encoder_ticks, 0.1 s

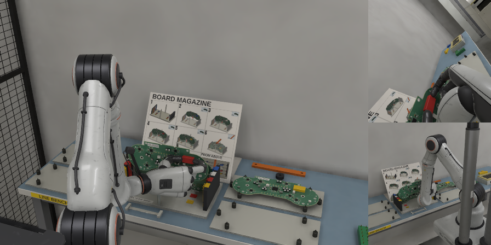R joints -21 38 134 90 -95 108, 637 -14 157, 99 -2 -13, -2 -100 -1, 20, tips 23 38 154, 24 94 156, 9 64 89, -14 61 80, -31 59 72. Torso joints 557. Base. Camera -508 -430 920, 83 31 -45, 35 -94 -1
1808,2477,3572,3067,962,3272,20,23,38,154,24,94,156,9,64,89,-14,61,80,-31,59,72,557,0,0,2048

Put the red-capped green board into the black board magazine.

1808,2515,3558,3069,947,3300,5,26,53,149,26,81,151,9,64,89,-15,61,80,-30,59,73,557,0,0,2048
